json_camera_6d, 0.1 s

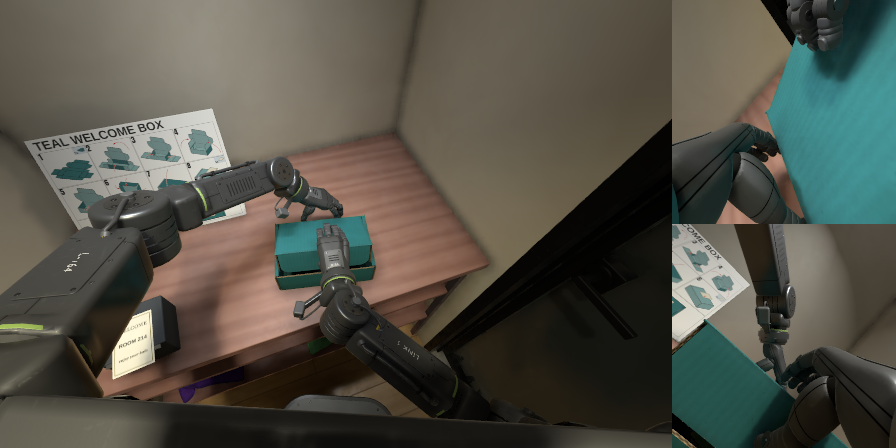R -26 53 644, -9 -4 100, -12 -99 -5, 60, tips 13 3 104, 17 76 105, 3 76 106, -10 76 103, -23 77 91. L -39 -11 775, 0 58 82, -99 13 -9, 79, tips 13 6 103, 17 -81 106, 3 -90 105, -11 -90 102, -24 -88 86. Base. Head 3 54. Camera 1507, 0 -58 -81
{"right": {"position": [-0.026, 0.053, 0.644], "rotation": [-0.988, 0.125, -0.088, -0.121, -0.992, -0.046], "gripper": 0.060, "thumb": [0.013, 0.003, 0.104], "index": [0.017, 0.076, 0.105], "middle": [0.003, 0.076, 0.106], "ring": [-0.010, 0.076, 0.103], "little": [-0.023, 0.077, 0.091]}, "left": {"position": [-0.039, -0.011, 0.775], "rotation": [0.155, 0.805, -0.573, -0.988, 0.129, -0.086], "gripper": 0.079, "thumb": [0.013, 0.006, 0.103], "index": [0.017, -0.081, 0.106], "middle": [0.003, -0.090, 0.105], "ring": [-0.011, -0.090, 0.102], "little": [-0.024, -0.088, 0.086]}, "base": [0.000, 0.000, 0.000], "head": [0.050, 0.950]}

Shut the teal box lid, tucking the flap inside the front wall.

{"right": {"position": [-0.026, 0.058, 0.655], "rotation": [-0.988, 0.126, -0.087, -0.122, -0.991, -0.051], "gripper": 0.056, "thumb": [0.012, 0.006, 0.104], "index": [0.017, 0.076, 0.105], "middle": [0.003, 0.076, 0.106], "ring": [-0.010, 0.077, 0.103], "little": [-0.024, 0.077, 0.091]}, "left": {"position": [-0.040, -0.010, 0.775], "rotation": [0.150, 0.806, -0.572, -0.989, 0.125, -0.084], "gripper": 0.077, "thumb": [0.013, 0.006, 0.103], "index": [0.019, -0.075, 0.107], "middle": [0.003, -0.090, 0.105], "ring": [-0.011, -0.090, 0.102], "little": [-0.023, -0.088, 0.086]}, "base": [0.000, 0.000, 0.000], "head": [0.050, 0.950]}
